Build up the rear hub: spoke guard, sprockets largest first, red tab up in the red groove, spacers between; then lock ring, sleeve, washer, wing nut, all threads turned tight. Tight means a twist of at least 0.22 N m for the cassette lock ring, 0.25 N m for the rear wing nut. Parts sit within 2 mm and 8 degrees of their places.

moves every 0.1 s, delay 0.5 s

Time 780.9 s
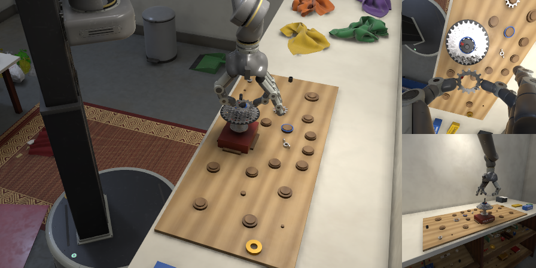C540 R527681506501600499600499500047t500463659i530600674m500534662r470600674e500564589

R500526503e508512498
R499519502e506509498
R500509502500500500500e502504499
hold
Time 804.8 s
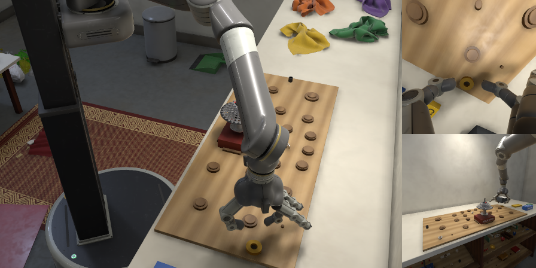C540 R529720416499600501599501514049t500462660i530625657m500535662r470624657e499612504

hold
hold
hold
hold
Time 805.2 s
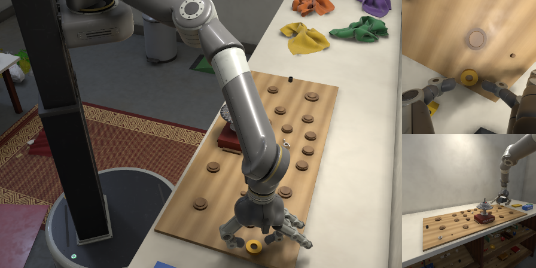C540 R529724412500600501599500513049t500462660i530625657m500535662r470624657e495617498

hold
R500500503
hold
hold
hold
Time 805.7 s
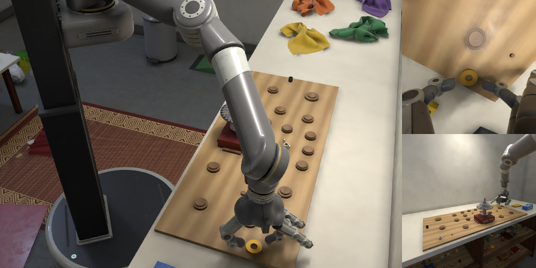C540 R529724412500600500599500514049t500462660i530625657m500535662r470624657e495617499

R500506502t500501499m500499499
R500511502t500503499i500498502m500496499r500497503
R499511502t500501500i500500499m500499500r500500501
R500507502t500503499i500499501m500497499r500498502
Rt500504498i500496504m500494498r500494505
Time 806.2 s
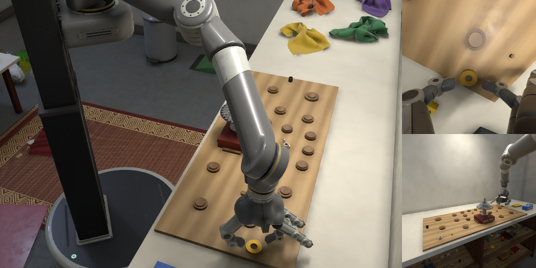C540 R529724412500600500599500514049t500462660i530625657m500535662r470624657e496616499

Rt500505498i500493506m500493497r500491508
Rt500500499i500503497m500501499r500505496
Rr500505496
Rt500501500m500501501r500508493
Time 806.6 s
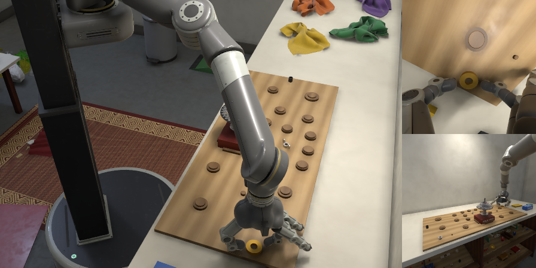C540 R529728412500600500599500513046t500464659i530623659m500533661r470624658e494619498

Rt500506500m500496501
hold
Rt500506500m500495500
Rm500495500
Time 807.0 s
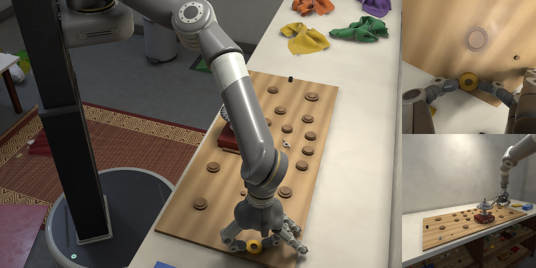C540 R529728412500600500599500514039t500467658i530619662m500529659r470619662e494619498

R500501502t500499500m500498499
Rt500501498i500501499m500494497r500499501
Rt500503498i500497502m500492496r500495504
Rt500504498i500493505r500491507
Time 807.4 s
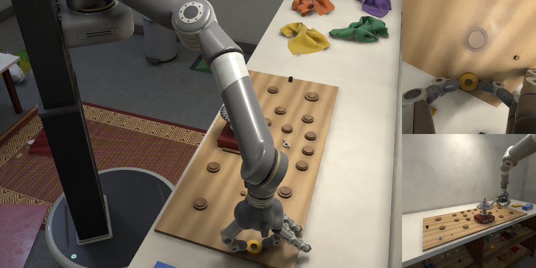C540 R529728412500600500599500514033t500471658i530621661m500527660r470623659e494619498

Rt500506498i500493506m500492497r500491507
R500500502i500496503r500492506
R500499502i500498501r500492505
R500497502i500497502r500492505e495506496
R500495502499500500500i500496502m500491497r500492505e497503497
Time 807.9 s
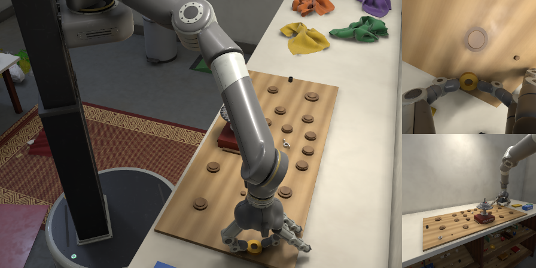C540 R529728412500600500599500514033t500470658i530617664m500526660r470620661e494619498

R500493503i500495503r500492505
R500487507500497500500
R500483516500493500500i500495503
R500479529500491500500
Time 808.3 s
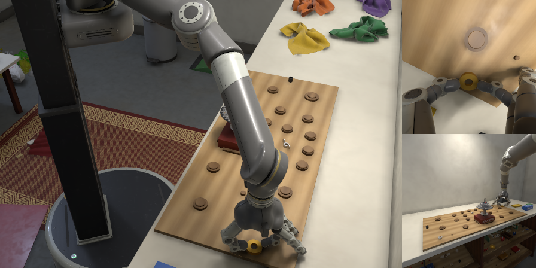C540 R529728412500600500599500513032t500470658i530610669m500526660r470609669e495619499

R500478540500491501500e520471532
R500478546500491501500e519472536
R500480548500491501500
R500481549500491501500
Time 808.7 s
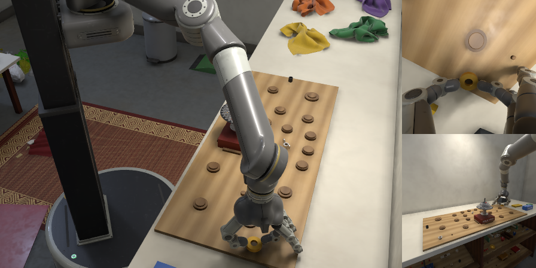C540 R529724414500600500599500517032t500470658i530605672m500526660r470601674e499613504

R499482550501490501500
R500481549501490501500e504472531
R500481549501491502500e502474533
R500481549500491502500e500475532
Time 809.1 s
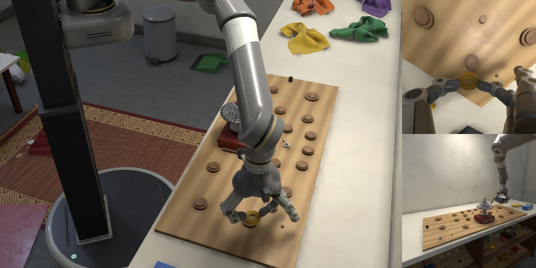C540 R529714431501600499595499531032t500470658i530602674m500526660r470600674e509597522

R500482549501491501500e497474531
R500482549501491501500e495475530
R500481549501490501500e492474531
R501481549500490501500
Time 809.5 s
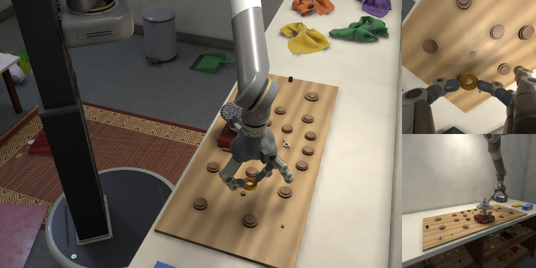C540 R528705452501600499590499544032t500470658i530602674m500526660r470600674e512583541

R500482549500491501500
R500482548501491501500e486476529
R500482547501491501500e484477529
R500482546501491501500e481476529
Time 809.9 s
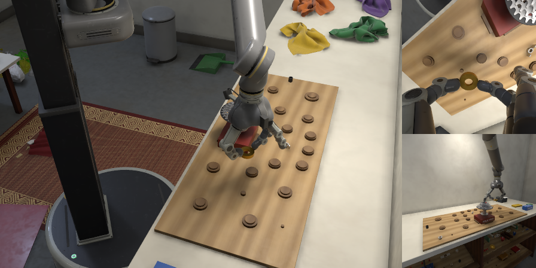C540 R528696474501600499582500557032t500470658i530602674m500526660r470600674e509570558

R499484544501491500500e479478529
R498487539501491500500
R499492535500492501500
R501499527500494501500
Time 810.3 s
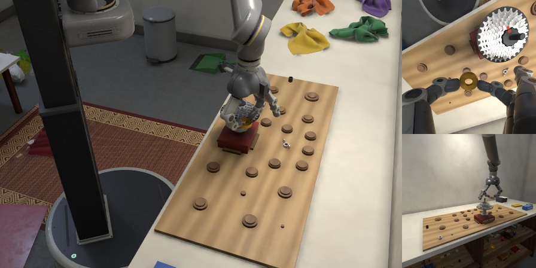C540 R527688495501600499573500568032t500470658i530602674m500526660r470600674e502558574

R501508516
R500509507
hold
hold
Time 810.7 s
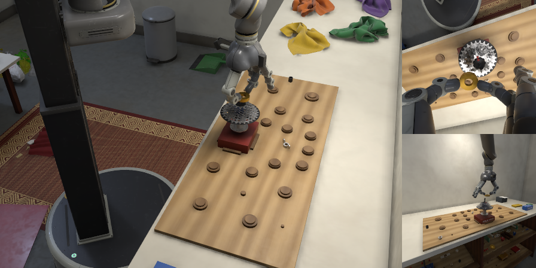C540 R527681514501600500563499578032t500470658i530602674m500526660r470600674e493550586

hold
hold
hold
R500501500
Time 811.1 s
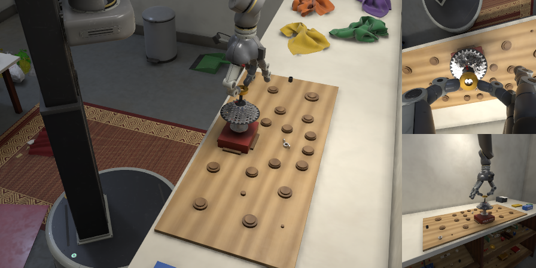C540 R527683520500600500560500580032t500470658i530602674m500526660r470600674e492550588

R501502499
hold
hold
hold
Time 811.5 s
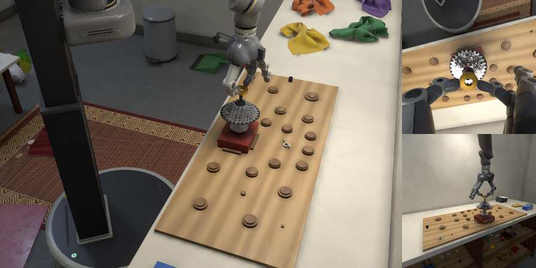C540 R527683520500600500560500580032t500470658i530602674m500526660r470600674e493550588

R499502501
R498505501
R499508500e503506502
R500510500
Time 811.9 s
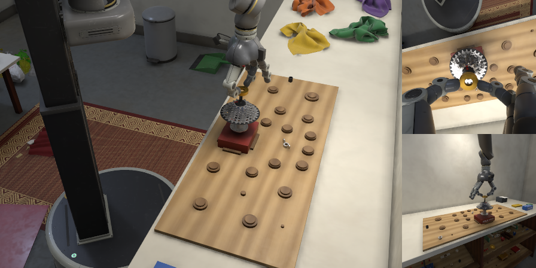C540 R527683520500600500560500580032t500470658i530602674m500526660r470600674e493550588

R500513501
R500516501
R500515500
R500511500
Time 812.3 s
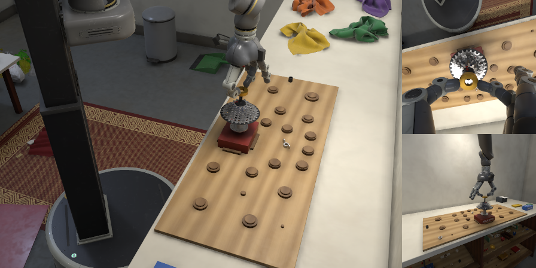C540 R527684520500600500560500580032t500470658i530602674m500526660r470600674e494552588

hold
hold
hold
R499501501500523500500e502510512
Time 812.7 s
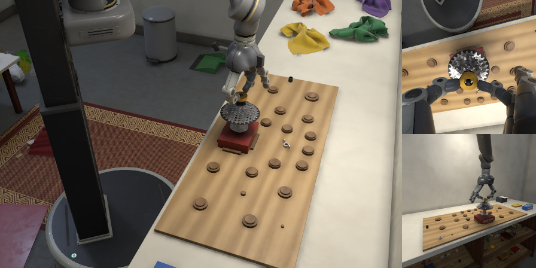C540 R527690520500600500560500580032t500470658i530602674m500526660r470600674e496555587

R499501501500546500500
R500501501500553500500e503522522
R500501501500553500500
R500501501500553500500
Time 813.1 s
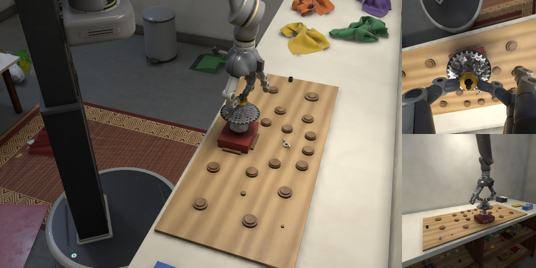C540 R527692520500600500560500580032t500470658i530602674m500526660r470600674e497556587

R499501501500553500500e501524519
R499501501500553500500
R499501501500553500500
R500501501500553500500e500524515
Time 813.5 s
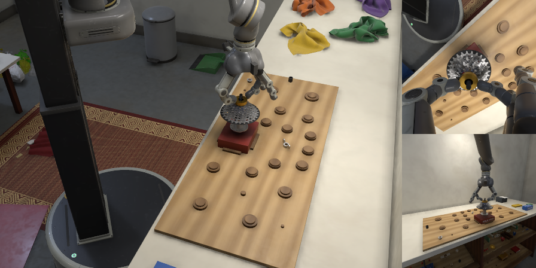C540 R527692520500600500596500527032t500470658i530602674m500526660r470600674e499565595

R499501501500553501500
R499501501500552501500e500525512
R499501501500552500500
R499501501500552500500
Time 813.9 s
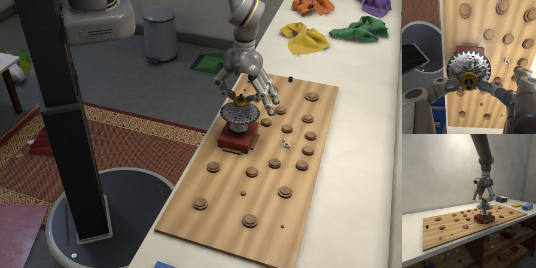C540 R527692520500600500585500448032t500471658i530602674m500526661r470600674e499575602

R499501501500551500500e499523508
R499501501500550500500
R499501501500550500500
R499501501500550500500e498523506
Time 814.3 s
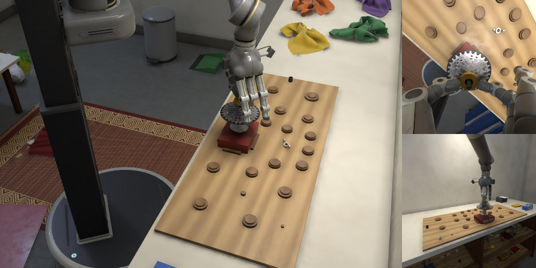C540 R527692520500600500520500402032t500471658i530602674m500527661r470600674e499587608

R499501501500550500500
R499501501500550500500
R499501501500550500500e497523504
R499501501500550500500
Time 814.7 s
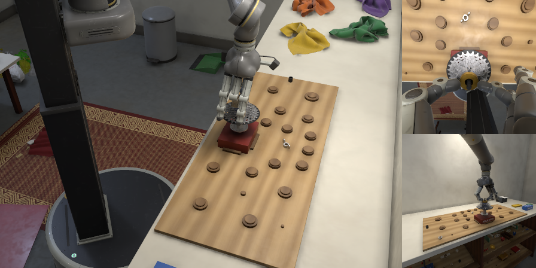C540 R527692520500600500444500417032t500471658i530602674m500527661r470600674e499596611

R500501501500550500500
R500501501500550500500e497522501
R500501501500550500500
R500501501500550500500
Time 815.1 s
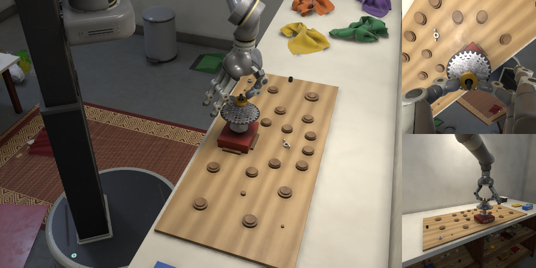C540 R527692520500600500402500480032t500471658i530602674m500526661r470600674e498607613

R500501501500550500500e496523499
R500501501500542500500
R500501501500522500500
R500501501500506500500
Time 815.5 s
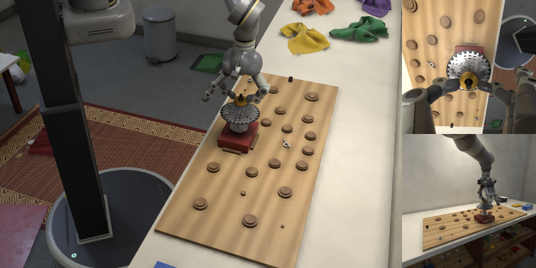C540 R527692520500600500416500554032t500470658i530602674m500526661r470600674e496617614

hold
hold
Rt500504498i500499500m500495498
Rt500501500i500499500m500499500
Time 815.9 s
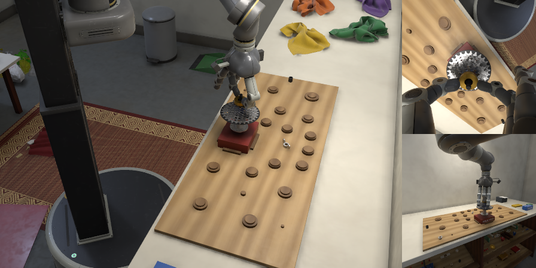C540 R527692520500600500468500595032t500470658i530602674m500526661r470600674e494625614

Rt500499500i500501500m500501500
Rt500497500i500501500m500503500
Rt500495500m500505500
Ri500502499m500506500r500503498
Rt500498500i500511493r500513492
Rr500515491
Ri500516488m500500499r500515490
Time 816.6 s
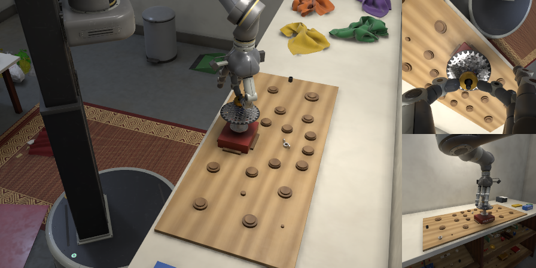C540 R527692520500600500470500595033t500470658i530602673m500526661r470600674e494625614

R500501500i500512490r500510492
R500501500500492500500i500511491r500505496
R499501500500472500500i500507494r500505496
R499501501500456500500r500505496e504479500
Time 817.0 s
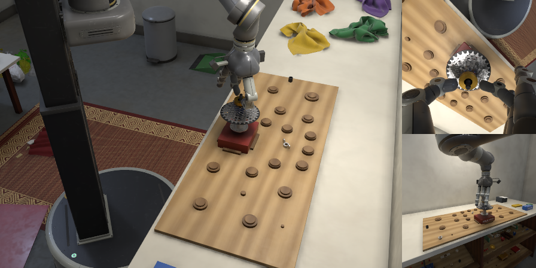C540 R527692520500600500470500595042t500466658i530608671m500532661r470607671e494625614

R500501501500451500500r500505496
R500501500500450500500i500501499r500504496e504479499
R500501500500450500500i500502498
R499501500500450500500r500504497
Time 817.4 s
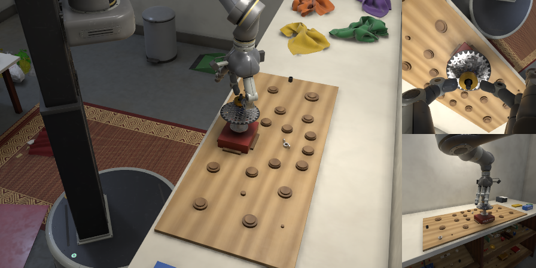C540 R527692520500600500459500591042t500466658i530622659m500531660r470617663e495622614

R500500500500451500500r500503497
R500500500499451500500i500503497r500504496e502480497
R500501500499450500500r500502498
R500501500500450500500
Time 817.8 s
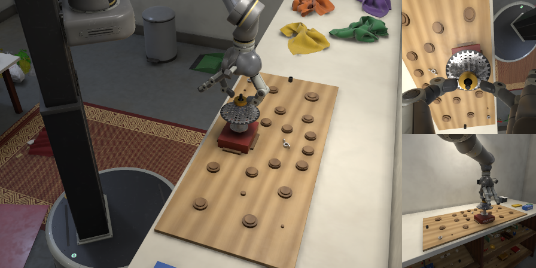C540 R526692520500600501407500538042t500466658i530623659m500531660r470621660e497612613

R501500500500451500500e502478495
R500501500500451500500
R500501501500450500500
R501500501500449500500e501479493
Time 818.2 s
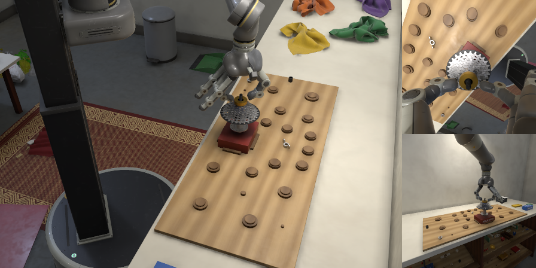C540 R526692520500600500407500462042t500466658i530622659m500531660r470624657e498602612

R501500500499448500500
R501501500499448500500
R500501501500448500500e500476490
R500501501500448500500
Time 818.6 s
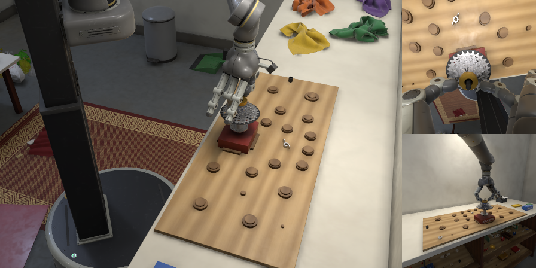C540 R526692520500600501461500408042t500466658i530622659m500531660r470625656e499591609

R500501500500448500500e499476489
R500500501500448500500
R500501501500448500500e498477487
R500501501499448500500
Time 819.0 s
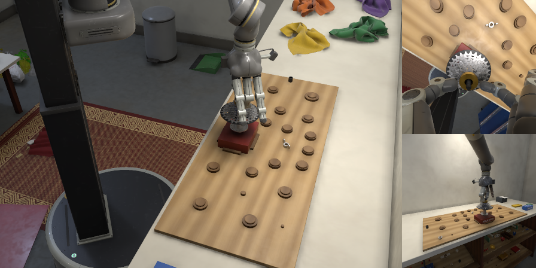C540 R527692520500600500540500408042t500466658i530622659m500531660r470625656e499581605

R500501501499448501500
R500500501500448501500e498478483
R500501501500448500500
R500501501500448500500e497479481
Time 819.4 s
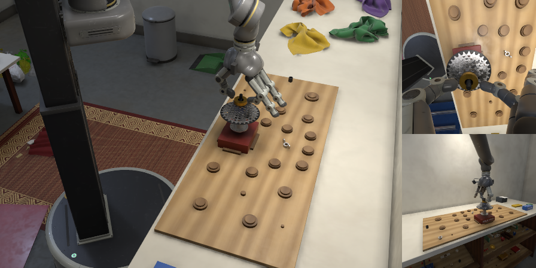C540 R527692520500600500594500466042t500466658i530622659m500531660r470625656e499571599

R500500500500464500500
R500501500500486500500
R500501501
hold
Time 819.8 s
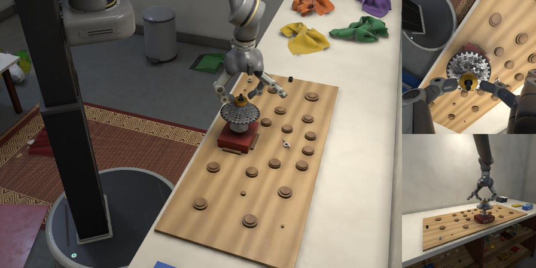C540 R527692520500600500589500545042t500466658i530622659m500531660r470625656e498560591

hold
hold
Rt500506499i500503498m500495500
hold
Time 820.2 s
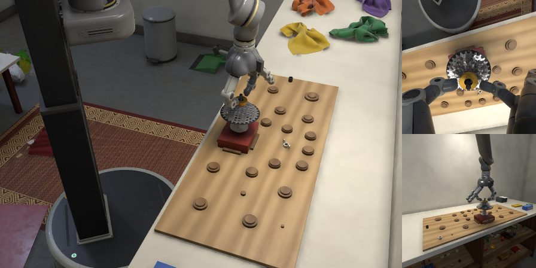C540 R527692520500600500562500578042t500466658i530622659m500531660r470625656e497557587

hold
Rt500501500m500495500
Rt500499500m500499500r500499501
Rt500501499i500497503m500497499r500496504
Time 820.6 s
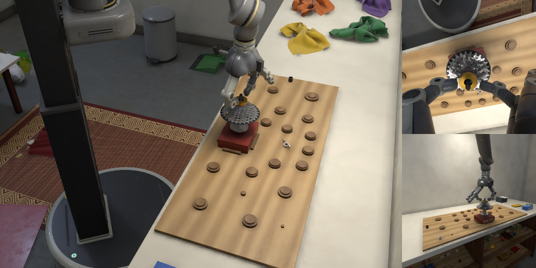C540 R527692520500600500563500578041t500467658i530623659m500531660r470625656e497557588

Rt500503498i500493506m500495497r500493506
Rt500506498i500493506m500492497r500493506
Ri500492506r500492506
Rt500506498i500492506r500492506
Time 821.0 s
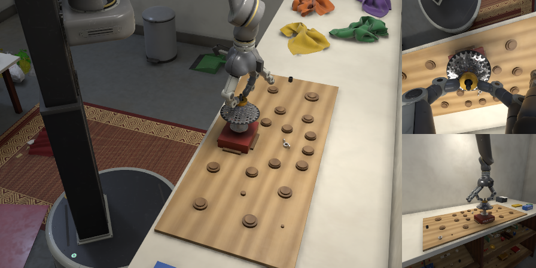C540 R527692520500600500563500578032t500470658i530624657m500525660r470625657e497557588

R500501500500506500500i500492506m500492497r500492506
R500502500500527500500i500492505r500492505e502512512
R500502500500546500500i500492505r500492505
R500502500500552500500i500492505r500492505e503523520
